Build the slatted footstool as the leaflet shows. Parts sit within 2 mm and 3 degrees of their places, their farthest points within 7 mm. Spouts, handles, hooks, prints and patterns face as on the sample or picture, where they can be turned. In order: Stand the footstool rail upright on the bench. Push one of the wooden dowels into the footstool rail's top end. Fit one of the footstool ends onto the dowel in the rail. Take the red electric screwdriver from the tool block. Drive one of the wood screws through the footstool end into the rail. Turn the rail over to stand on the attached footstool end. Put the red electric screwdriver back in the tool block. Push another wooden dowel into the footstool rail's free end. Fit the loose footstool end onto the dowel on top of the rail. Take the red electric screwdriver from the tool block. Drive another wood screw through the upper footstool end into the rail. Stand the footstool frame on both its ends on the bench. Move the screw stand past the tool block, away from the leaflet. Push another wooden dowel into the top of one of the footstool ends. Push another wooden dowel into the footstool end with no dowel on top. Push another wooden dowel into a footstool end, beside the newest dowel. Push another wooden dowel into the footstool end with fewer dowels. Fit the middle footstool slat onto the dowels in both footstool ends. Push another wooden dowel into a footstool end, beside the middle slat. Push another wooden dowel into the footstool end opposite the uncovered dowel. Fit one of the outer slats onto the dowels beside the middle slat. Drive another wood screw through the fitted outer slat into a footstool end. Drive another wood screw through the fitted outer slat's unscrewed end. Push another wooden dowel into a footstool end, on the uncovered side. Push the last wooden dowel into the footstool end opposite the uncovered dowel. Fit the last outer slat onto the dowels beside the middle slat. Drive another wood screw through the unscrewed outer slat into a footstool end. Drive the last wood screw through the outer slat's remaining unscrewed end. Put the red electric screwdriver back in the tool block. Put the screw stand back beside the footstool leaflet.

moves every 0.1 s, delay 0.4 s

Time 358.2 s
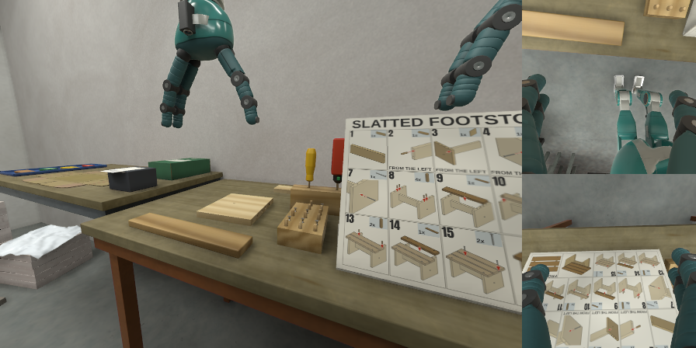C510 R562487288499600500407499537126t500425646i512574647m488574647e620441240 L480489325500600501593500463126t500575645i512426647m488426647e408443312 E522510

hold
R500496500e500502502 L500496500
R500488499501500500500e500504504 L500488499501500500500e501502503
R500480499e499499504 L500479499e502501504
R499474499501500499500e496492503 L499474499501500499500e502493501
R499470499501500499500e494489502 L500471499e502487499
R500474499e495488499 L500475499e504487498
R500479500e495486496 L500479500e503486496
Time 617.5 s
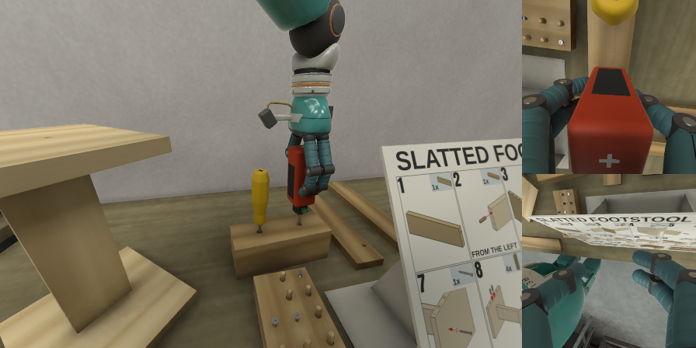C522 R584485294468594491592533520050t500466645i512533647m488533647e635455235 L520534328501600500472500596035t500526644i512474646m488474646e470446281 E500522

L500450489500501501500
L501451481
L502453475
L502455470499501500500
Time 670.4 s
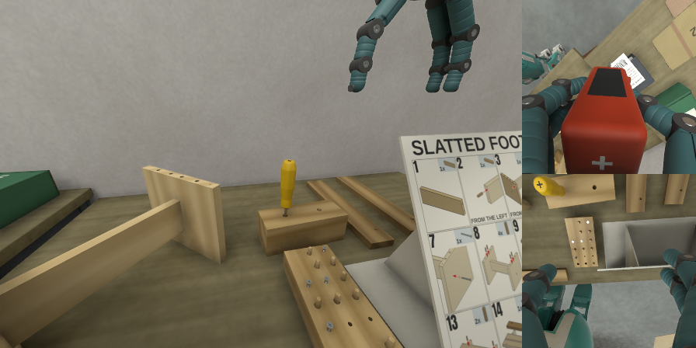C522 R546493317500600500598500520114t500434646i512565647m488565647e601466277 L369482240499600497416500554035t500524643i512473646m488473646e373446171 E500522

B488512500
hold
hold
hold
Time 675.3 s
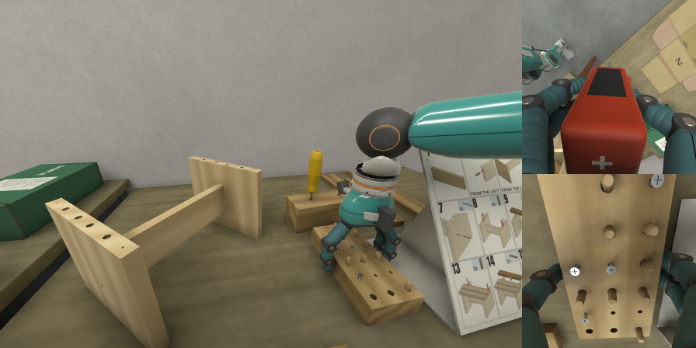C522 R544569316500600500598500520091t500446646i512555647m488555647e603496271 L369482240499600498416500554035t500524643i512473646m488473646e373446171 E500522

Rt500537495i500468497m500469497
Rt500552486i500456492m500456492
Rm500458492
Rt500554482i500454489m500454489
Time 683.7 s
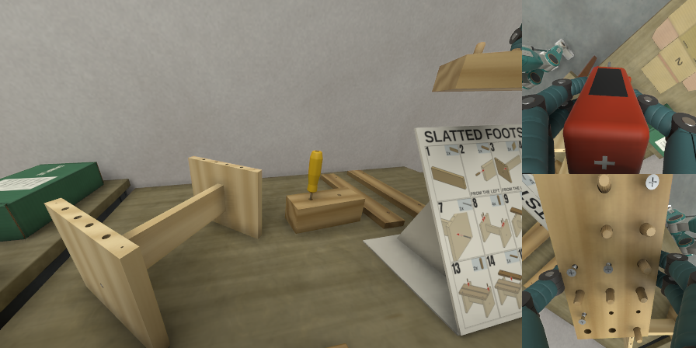C522 R589489317498600498458497409082t500450646i512550647m488550647e624451254 L369482240499600497416500554035t500525644i512473646m488473646e373446171 E500522

B507491518
B512485531
R502500502 B516480543
B520476553
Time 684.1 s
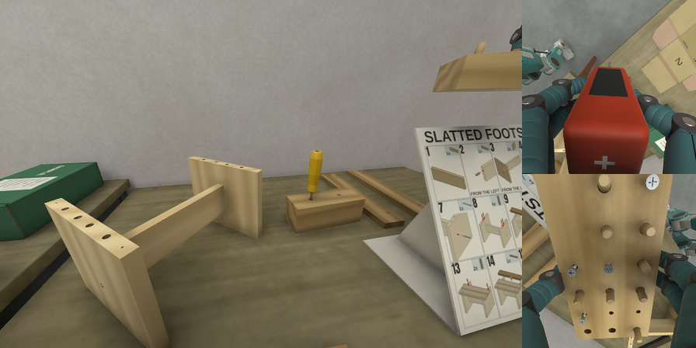C522 R590489317498600498458497409082t500450646i512550647m488550647e624451254 L369482240499600498416500554035t500525644i512473646m488473646e373446171 E500522

B523472562
B526469568
Lt500456474i500538483m500540480 B527467572
B529466575
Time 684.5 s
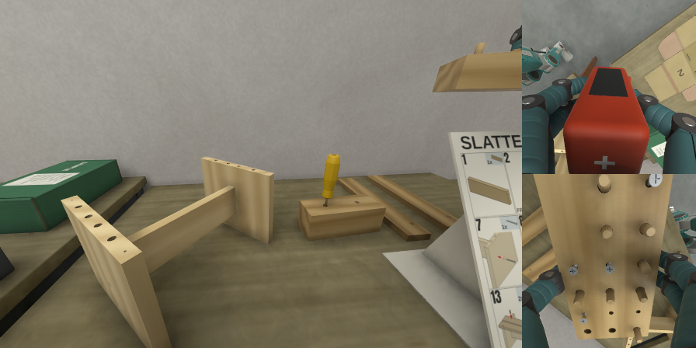C522 R589489317498600498458497409082t500450646i512550647m488550647e623451250 L369482240499600497416500554035t500525644i512473646m488473646e371446173 E500522

B528467574
B527469570
B525471565
B522474558
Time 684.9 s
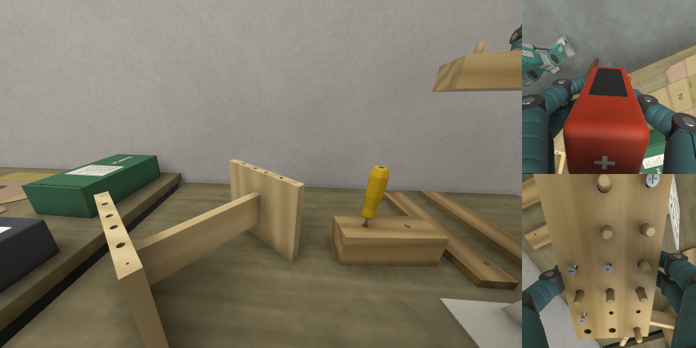C522 R589489317498600498458497410082t500450646i512550647m488550647e624451254 L369482240499600498416500554035t500525644i512473646m488473646e373446171 E500522

B518478550
B514483538
B509488526
B504494513
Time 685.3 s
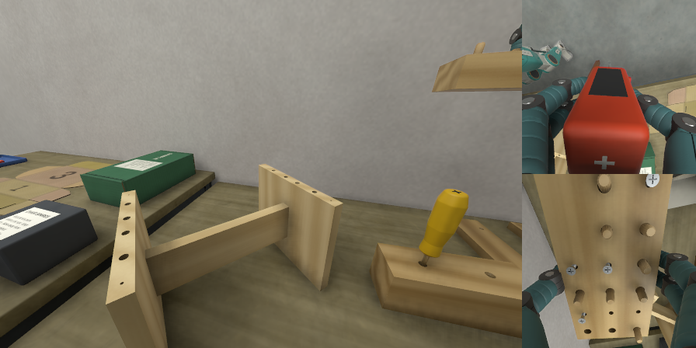C522 R589489317498600498458497410082t500450646i512550647m488550647e623451250 L369482240499600498416500554035t500525644i512473646m488473646e371446173 E500522

hold
hold
hold
hold
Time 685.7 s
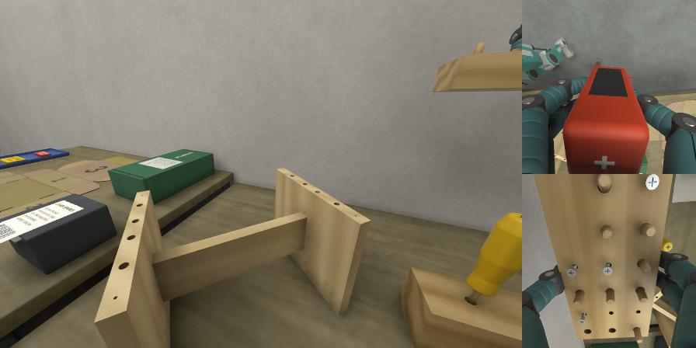C522 R589489317498600497458497410082t500450646i512550647m488550647e623451253 L369482240499600498416500554035t500525644i512473646m488473646e372446171 E500522

hold
hold
hold
R500509500
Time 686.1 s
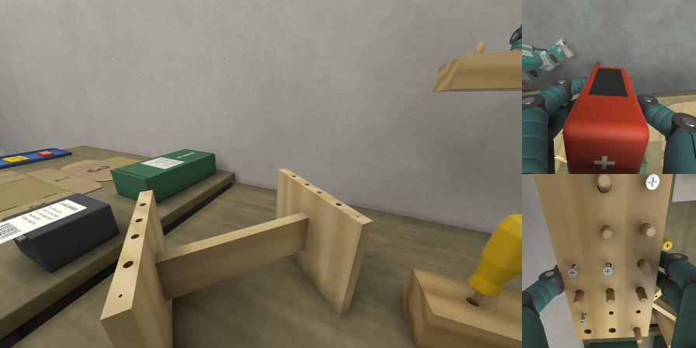C522 R589489317498600498458497409082t500450646i512550647m488550647e624451254 L369482240499600498416500554035t500525644i512473646m488473646e373446171 E500522

R501522501
R502535503
R502543504
R501546503
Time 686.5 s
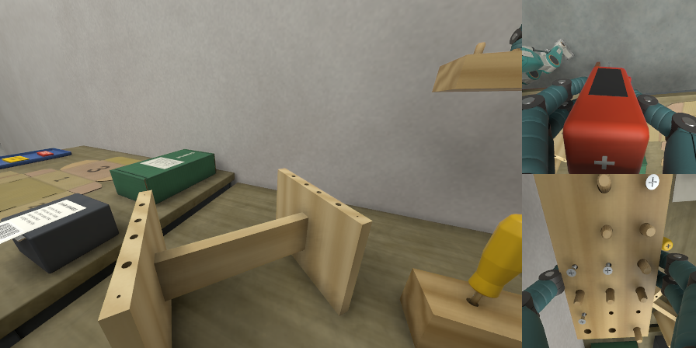C522 R589489317498600498458497409082t500450646i512550647m488550647e624451254 L369482240499600498416500554035t500525644i512473646m488473646e373446171 E500522

R502547503
R502546503
R501545503e501515501
R501546503e499515502
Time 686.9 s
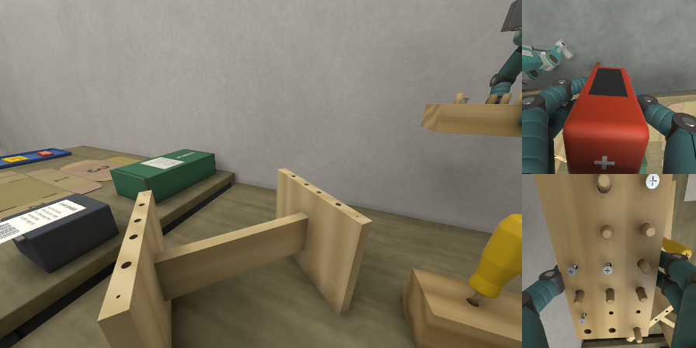C522 R590506318498600498457497410082t500450646i512550647m488550647e625457254 L369482240499600497416500554035t500525644i512473646m488473646e373446171 E500522

R502547503e498518503
R502546503501499500500e498520503
R502548503e496522505
R502546504e495522505
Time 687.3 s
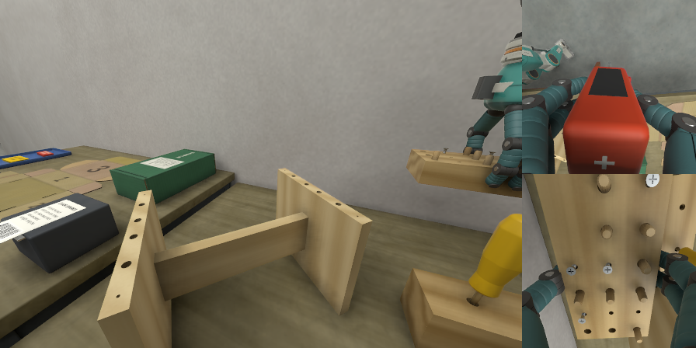C522 R590527320498600498457497410082t500450646i512550647m488550647e626465254 L369482240499600497416500554035t500525644i512473646m488473646e373446171 E500522

R502543504e494521505
R501538502e494519505
R501526502e495513504
R501512501
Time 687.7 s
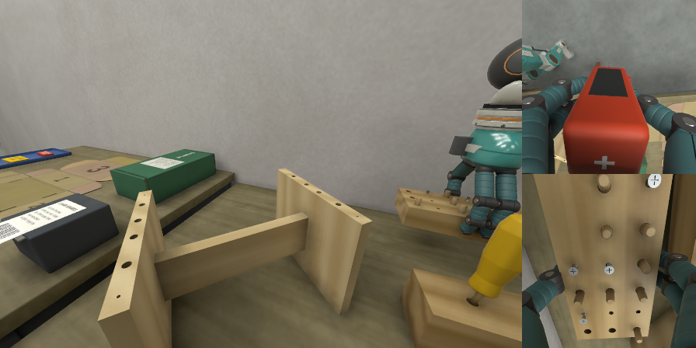C522 R591549321498600498458497409082t500450646i512550647m488550647e625474256 L369482240499600497416500554035t500525644i512473646m488473646e373446171 E500522

R500503499
hold
hold
hold
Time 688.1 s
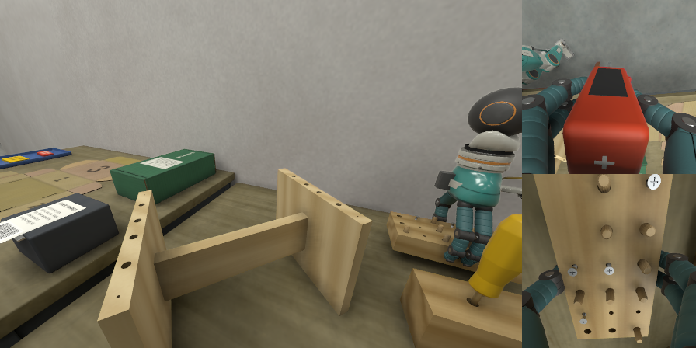C522 R592564322498600498458497409082t500450646i512550647m488550647e622482258 L369482240499600498416500554035t500525644i512473646m488473646e373446171 E500522

hold
R500502500
R500506500
R500508500
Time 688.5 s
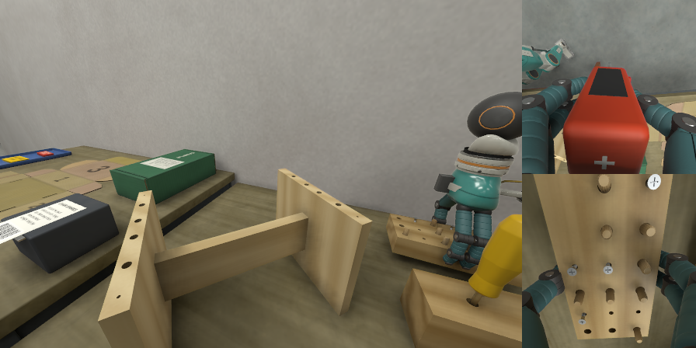C522 R592564322498600498458498409082t500450646i512550647m488550647e622483258 L369482240499600498416500554035t500525644i512473646m488473646e373446171 E500522

R500507500
R500504500
hold
hold
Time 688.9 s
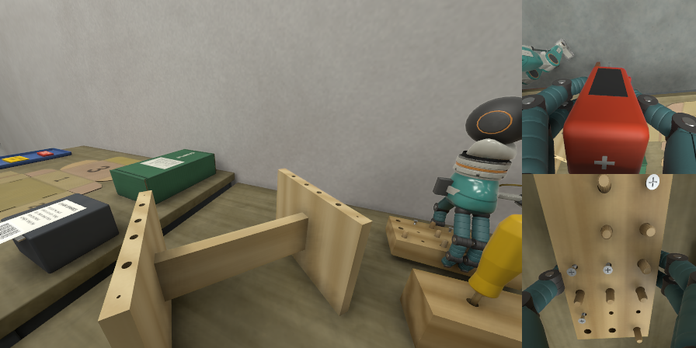C522 R592566322498600498458498409082t500450646i512550647m488550647e622484258 L369482240499600497416500554035t500525644i512473646m488473646e373446171 E500522

hold
R499499500
R500502500
R500504500
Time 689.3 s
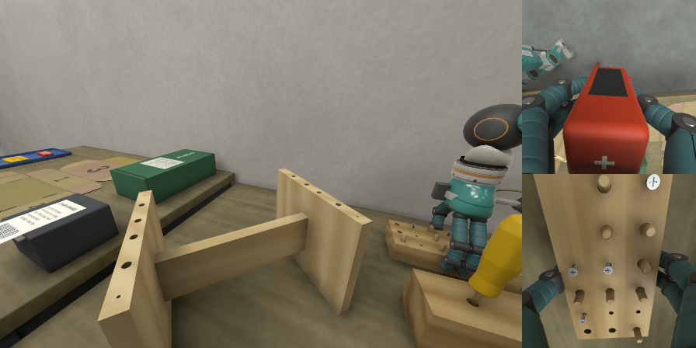C522 R592568322498600498458498409082t500450646i512550647m488550647e621485258 L369482240499600497416500554035t500525644i512473646m488473646e373446171 E500522

R500504500
R500504499
hold
hold
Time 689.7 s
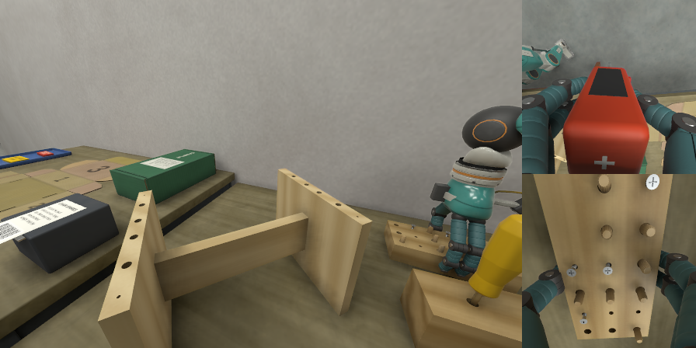C522 R592569323498600498458498409082t500450645i512550647m488550647e621485258 L369482240499600498416500554035t500525644i512473646m488473646e373446171 E500522

hold
R500499500500500500500
hold
hold
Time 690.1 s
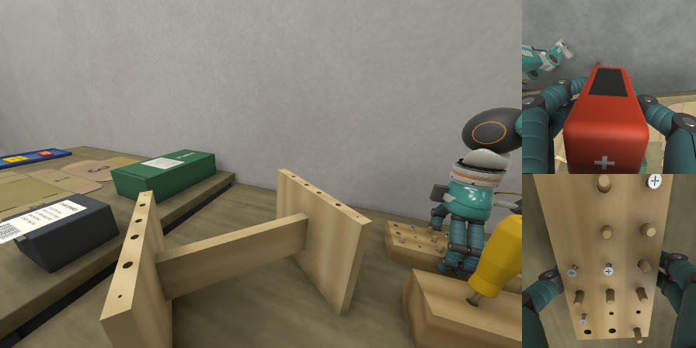C522 R592569323498600499458498409082t500450645i512550647m488550647e621486258 L369483240499600497416500554035t500525644i512473646m488473646e373446171 E500522

hold
R500498500
hold
hold
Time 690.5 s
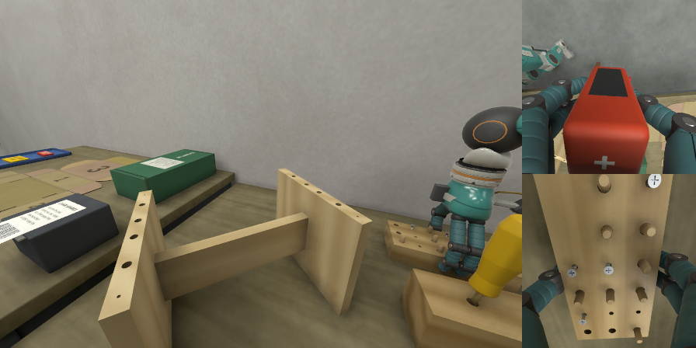C522 R592569323498600499458498409082t500450645i512550647m488550647e621486258 L369483241499600497416500554035t500525644i512473646m488473646e373446171 E500522

hold
R500500500t500539492i500467495m500467495
Rt500512500i500490500m500490500
Rt500499500i500501500m500501500
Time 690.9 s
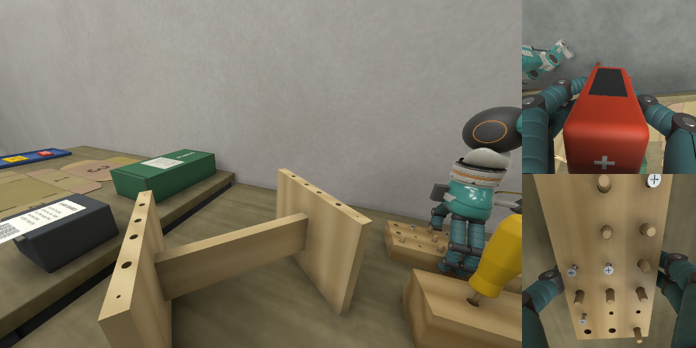C522 R592569323498600499458498409082t500450645i512550647m488550647e621485258 L369482240499600497416500554035t500525644i512473646m488473646e373446171 E500522

Rt500498500i500502500m500502500
Rt500497500i500503500m500503500
Rt500496500i500504500m500504500
Rt500490500i500510500m500510500
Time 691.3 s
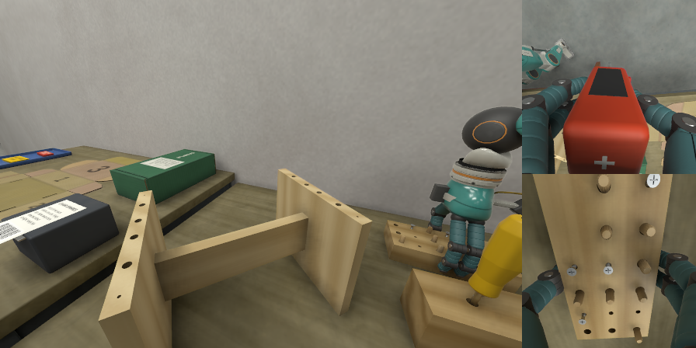C522 R592569323498600499458498409084t500449645i512550647m488550647e621486258 L369482240499600498416500554035t500525644i512473646m488473646e373446171 E500522

Rt500492500i500507500m500507500
Rt500495500
hold
Rt500501500
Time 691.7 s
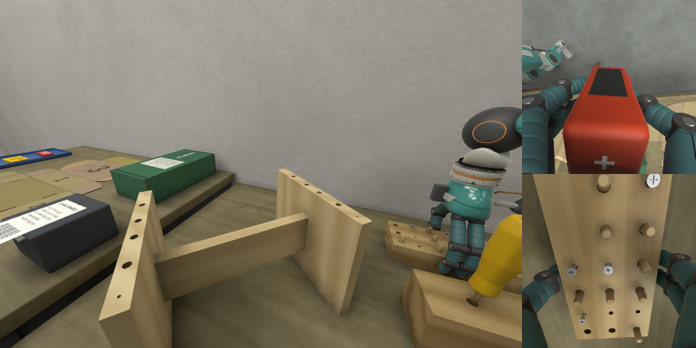C522 R592569323498600499458498409092t500445645i512554647m488554647e621486258 L369483240499600497416500554035t500525644i512473646m488473646e373446171 E500522

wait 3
R500499499
R500496499499500500500
R500488499
R500481501500502500500
R501479502500508500500
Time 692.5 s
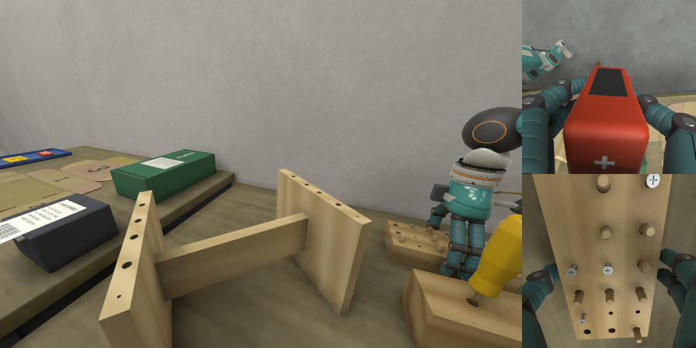C522 R592569323498600499458498409104t500439645i512560647m488560647e621486258 L369482240499600497416500554035t500525644i512473646m488473646e373446171 E500522

R501481502500513500500
R501484502500516499500
R501489502500517499500
R500495502500511500500
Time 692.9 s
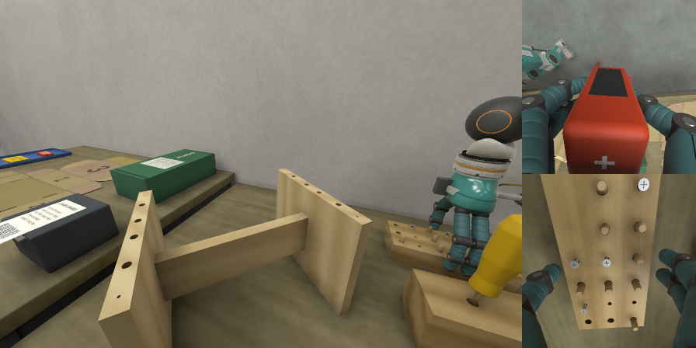C522 R592564323498600498457498410104t500439645i512560647m488560647e622483258 L369482240499600498416500554035t500525644i512473646m488473646e373446171 E500522

hold
R500500500
hold
R500499500500501500500t500504500i500497499m500497499
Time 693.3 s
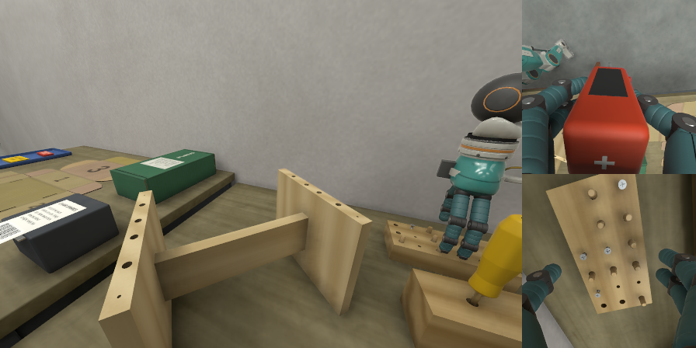C522 R592557323499600499438498422104t500439645i512560647m488560647e623480258 L369482240499600498416500554035t500525644i512473646m488473646e373446171 E500522

R501494501500508500500t500512500i500489499m500489499
R501490503501514499500i500489500m500489500
R501490504501517499500t500509500i500488500m500488500
R501492503500518500500t500505500i500487500m500487500
R501494503500518500500t500504500i500488500m500488500
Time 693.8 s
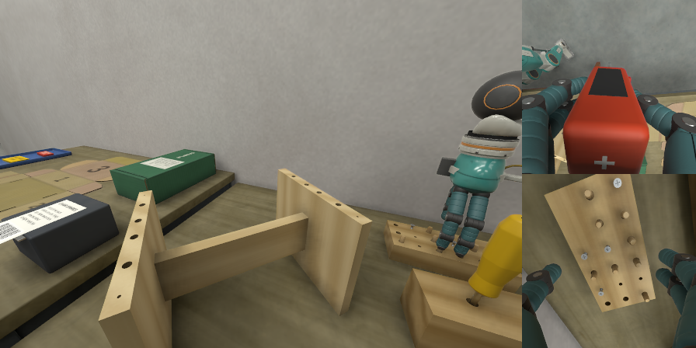C522 R592557324498600499435498424103t500440645i512559647m488559647e623480258 L369482240499600498416500554035t500525644i512473646m488473646e373446171 E500522

R501495503500518500500t500505500i500488500m500488500
R501495503500518500500t500507500i500488500m500488500
R501495503500518499500t500508500i500488500m500488500e499495502
R501496503500518499500t500510500i500488500m500488500
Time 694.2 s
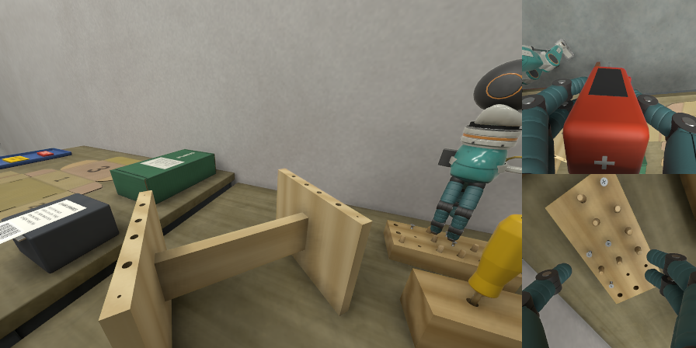C522 R592553325499600499419499442077t500451645i512546646m488545646e623479258 L369482240499600498416500554035t500525644i512473646m488473646e373446171 E500522

R501496503500518500500t500512500i500488500m500488500
R501495503501517500500t500512500i500489500m500489500
R501495502501517499500t500512500i500495500m500495500
R501495502500518499500t500512500i500496500m500496500
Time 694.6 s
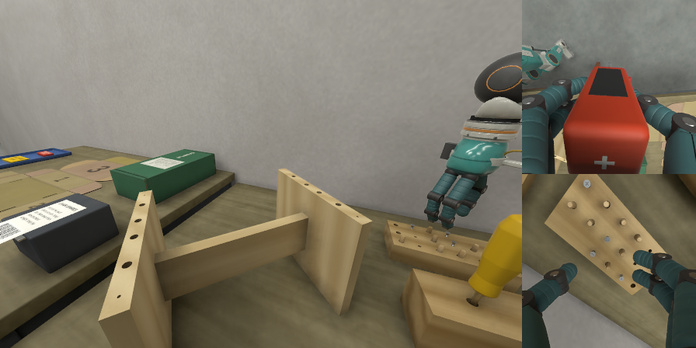C522 R593551326499600499406499466056t500458645i512531647m488531647e622478259 L369482240499600497416500554035t500525644i512473646m488473646e373446171 E500522

R501496503500518500500t500504499i500496499m500496499
R501496503500518500500t500518493i500483494m500483494
R501496503500518500500t500503500i500499500m500499500
R500496503500518500500t500516495i500490497m500490497
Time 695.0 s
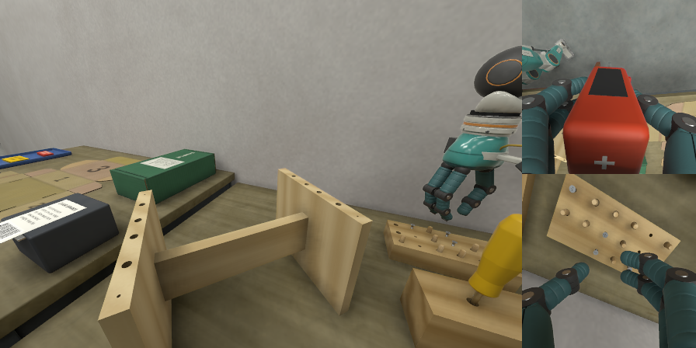C522 R593549327500600500400500492030t500471645i512519647m488519647e622477259 L369482240499600498416500554035t500525644i512473646m488473646e373446171 E500522

R500496502500517500500t500496503i500508503m500508503
R501496502500514499500
R501497502500511499500
R500499501500506500500
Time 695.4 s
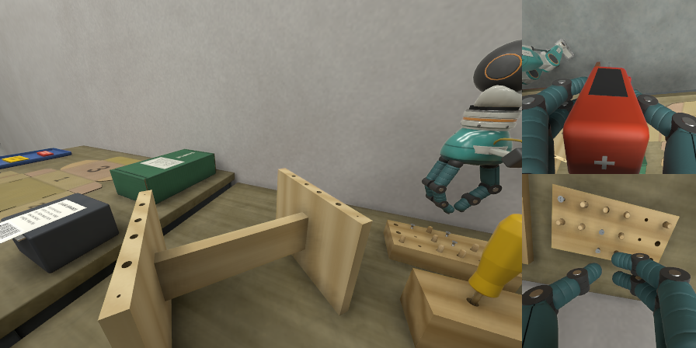C522 R594547329500600500402500519007t500486642i512510644m488509644e622477260 L369482240499600498416500554035t500525644i512473646m488473646e373446171 E500522

Rt500499501
hold
hold
B496499500
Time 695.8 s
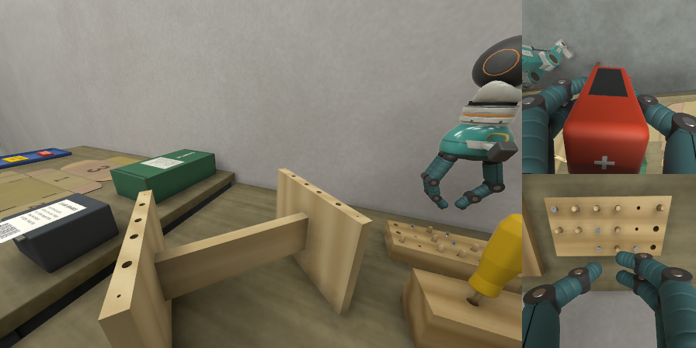C522 R594545330500600500408501540016t500483645i512516646m488516646e621476260 L369482240499600498416500554035t500525644i512473646m488473646e373446171 E500522

B484495499
R501499499 B470491498
B461489498
B463490499
B477494499
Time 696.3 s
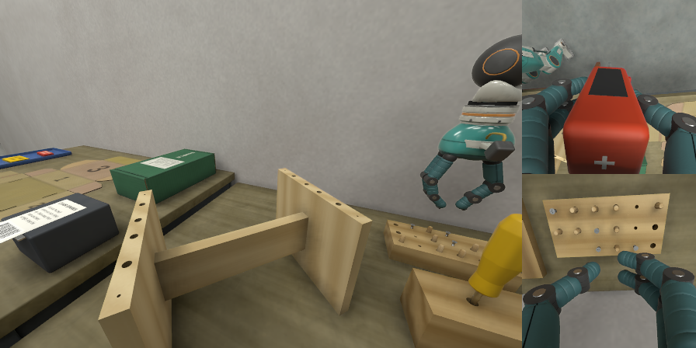C522 R594545330500600500409500542018t500482646i512517647m488517647e621476260 L369482240499600497416500554035t500525644i512473646m488473646e373446171 E500522

hold
hold
hold
hold
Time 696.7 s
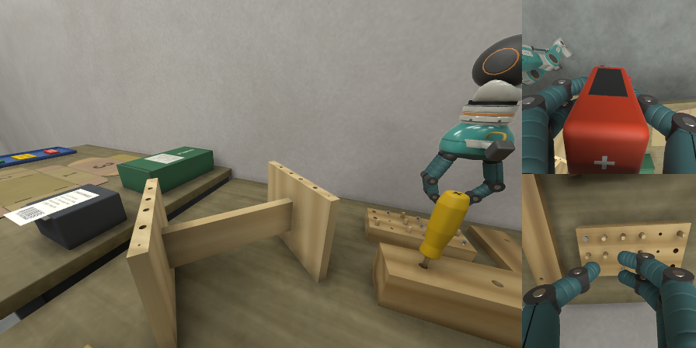C522 R594545330500600500409500542018t500482646i512517647m488517647e620477262 L369482240499600498416500554035t500525644i512473646m488473646e373446172 E500522

hold
hold
hold
R500508501
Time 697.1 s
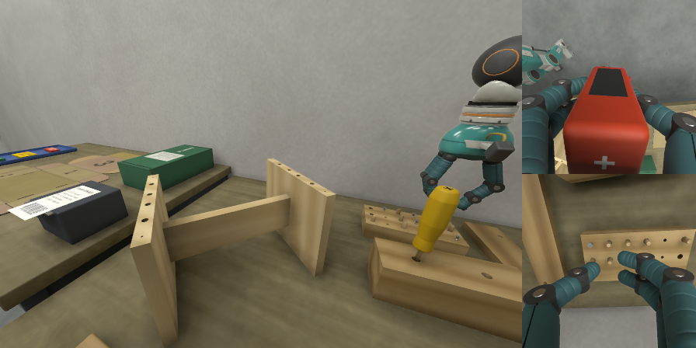C522 R594545330500600499409500542018t500482646i512517647m488517647e621476260 L369482241499600497416501554035t500525644i512473646m488473646e373446171 E500522

R500515500
R500518500
R500516501
R500511501
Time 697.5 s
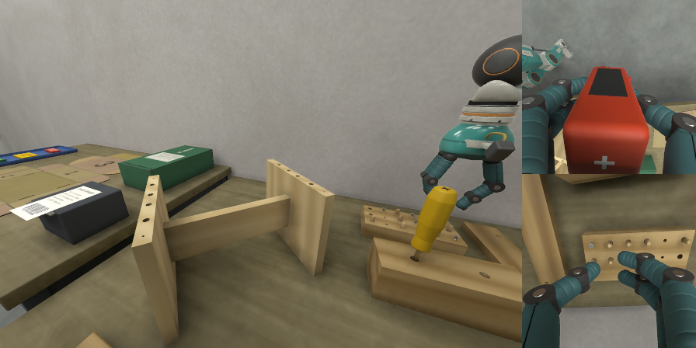C522 R594545330500600500409500542018t500482646i512517647m488517647e621476260 L369482240499600498416500554035t500525644i512473646m488473646e373446171 E500522

hold
hold
hold
R500507499
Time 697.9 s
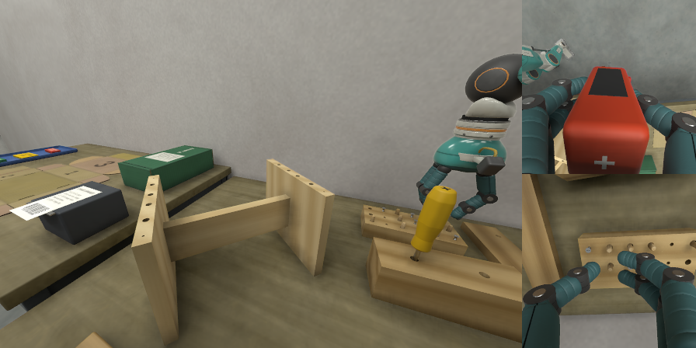C522 R594552330500600500409500542018t500482646i512517647m488517647e620480261 L369482240499600498416500554035t500525644i512473646m488473646e373446171 E500522

R500515499
R500518499
R500517500
R500513500
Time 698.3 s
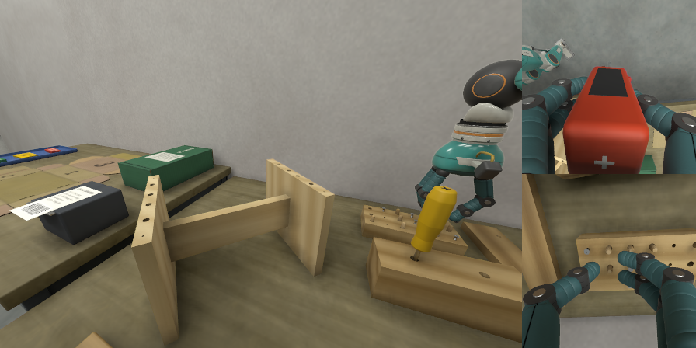C522 R594553330500600500409500542018t500482646i512517647m488517647e620480261 L369482240499600498416500554035t500525644i512473646m488473646e373446171 E500522

R500509500
R501504500
hold
hold
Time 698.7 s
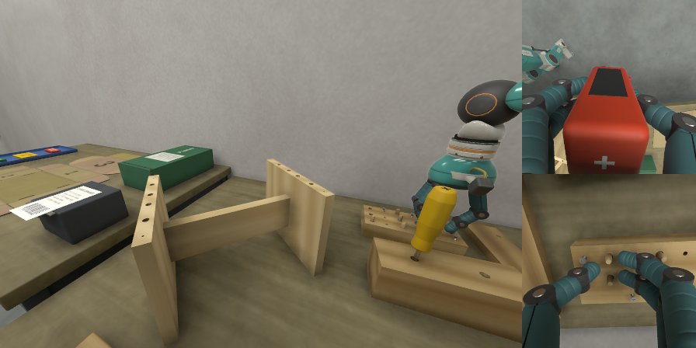C522 R594560330500600500409500542018t500482646i512517647m488517647e619484261 L369482240499600498416500554035t500525644i512473646m488473646e373446171 E500522

hold
hold
hold
Rt500505500i500495500m500495500
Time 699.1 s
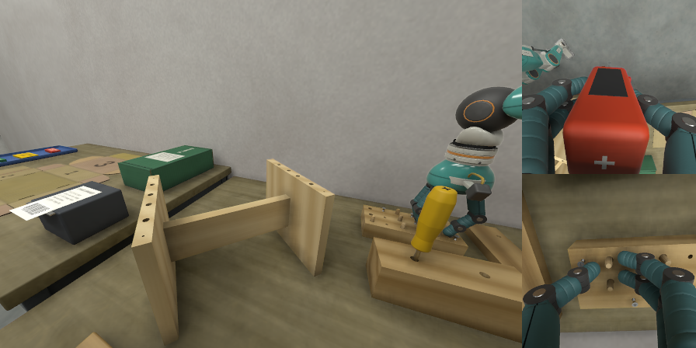C522 R594562330500600500409500542018t500482646i512517647m488517647e618485261 L369482240499600498416500554035t500525644i512473646m488473646e373446171 E500522

hold
Rt500505500i500495500m500495500
R500501501t500505500i500495500m500495500
Rt500505500i500495500m500495500
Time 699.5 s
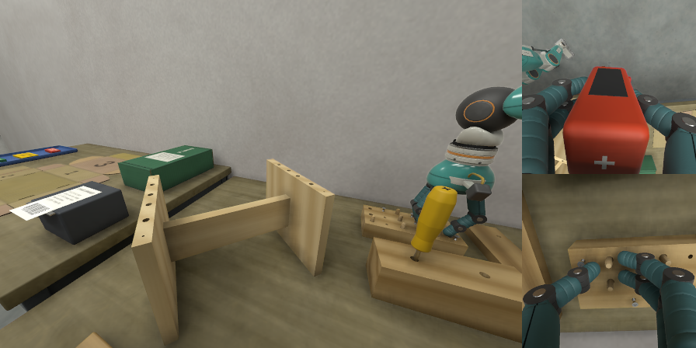C522 R594562330500600500409500542018t500482646i512517647m488517647e619485261 L369482240499600498416500554035t500525644i512473646m488473646e373446171 E500522

Rt500505500i500495500m500495500
Rt500505500i500495500m500495500
Rt500500499i500499500m500495500
Rt500505498i500496498m500497499
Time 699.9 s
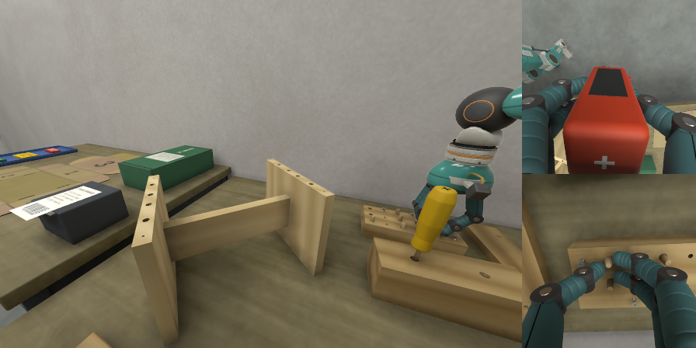C522 R594562330500600500409500542006t500488646i512511647m488511647e618485261 L369482240499600498416500554035t500525644i512473646m488473646e373446171 E500522

Rt500509495i500492496m500495497
Rt500513494i500489495m500493496
R501501499501499500500
Ri500488495
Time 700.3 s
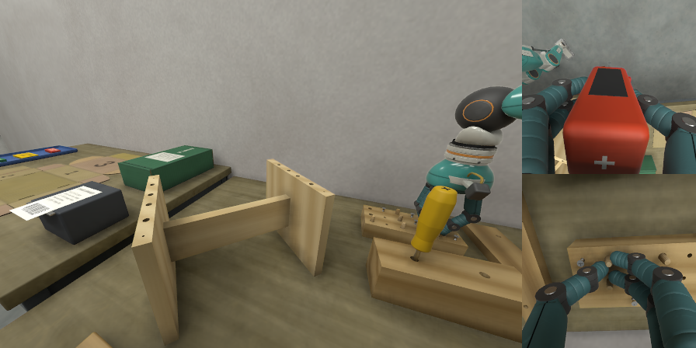C522 R594562330500600500409500542000t500490646i512509647m488506647e618485262 L369482240499600498416500554035t500525644i512473646m488473646e373446171 E500522

R501500500500500500500
R500501500
hold
R500500500
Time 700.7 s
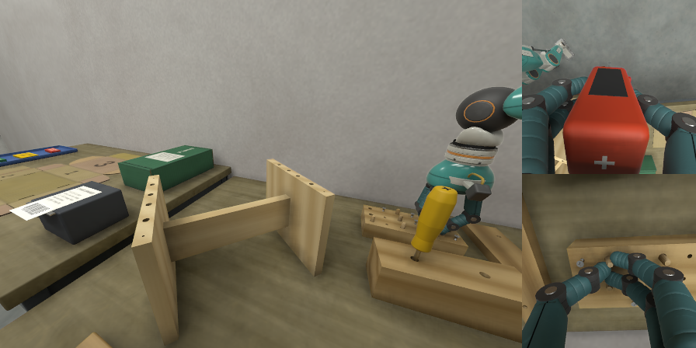C522 R594562330500600501409500541000t500493644i512509647m488502644e619485261 L369482240499600498416500554035t500525644i512473646m488473646e373446171 E500522

R500496500
R500491500
R500483500
R500476500
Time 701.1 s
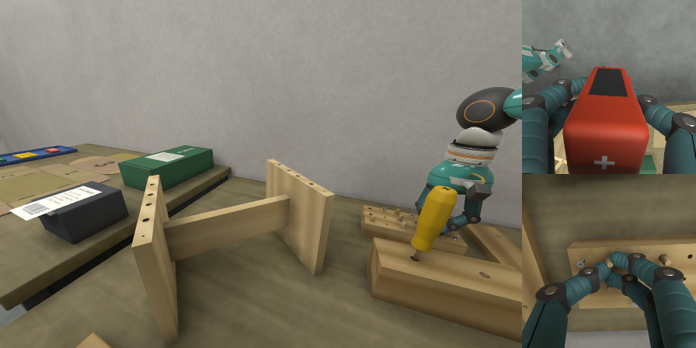C522 R594562330500600500409500541000t500493644i512509646m488502644e619485261 L369482240499600498416500554035t500525644i512473646m488473646e373446171 E500522

R500466500500498500500
R500457500500496501500
R500451500499495501500e504475499
R500448500499493500500e502474500
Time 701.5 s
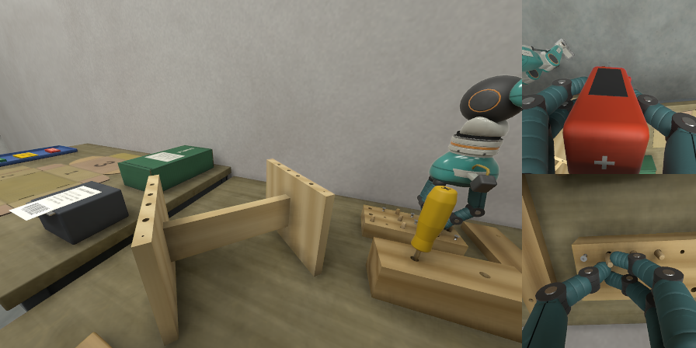C522 R594557330500600500409500541000t500493644i512509647m488502644e619483261 L369482240499600498416500554035t500525644i512473646m488473646e373446171 E500522

R498447500499492500500e500476500
R493449499499492501500
R478461497499492501500
R462476494499491500500
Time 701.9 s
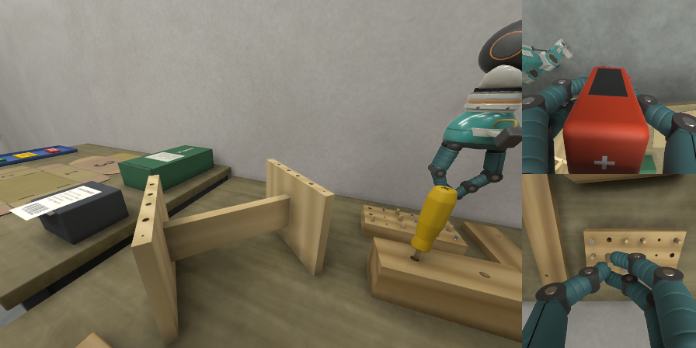C522 R594537330499600500406499535000t500493644i512509647m488502644e621475260 L369482240499600497416500554035t500525644i512473646m488473646e373446171 E500522

R451488493500491500500
R448496492500492501500
R448501492499493501500e483501516
R447501492499493501500
